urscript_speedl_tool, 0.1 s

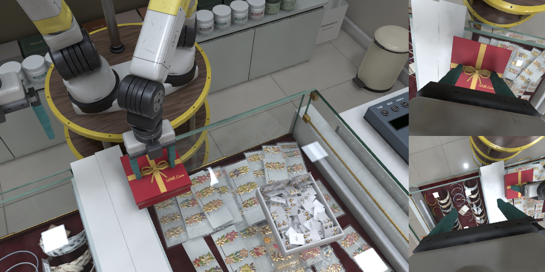R -353 572 422, 0 100 0, 91 0 42, 110. L -122 802 512, 0 100 0, 92 0 40, 79. Camera 861, 0 79 61, 100 0 0

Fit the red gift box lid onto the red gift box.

speedl(in_tool([0.000, 0.000, 0.000, 0.00, 0.00, 0.00]), a=5) # right
rq_move(0) # right
speedl(in_tool([0.002, 0.005, -0.022, 0.00, 0.00, 0.00]), a=5) # left
rq_move(72) # left
